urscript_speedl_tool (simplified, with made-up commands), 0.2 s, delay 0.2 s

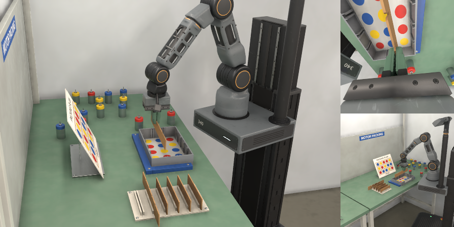R -36 648 1444, -2 100 5, -97 -1 -26, 2. Base. Camera 770, 1 40 92, 100 -3 0

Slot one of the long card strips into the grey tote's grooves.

speedl(in_tool([0.006, -0.004, 0.040, 0.03, -0.02, 0.02]), a=5)
rq_move(255)
set_base([0.000, 0.000, 0.00])
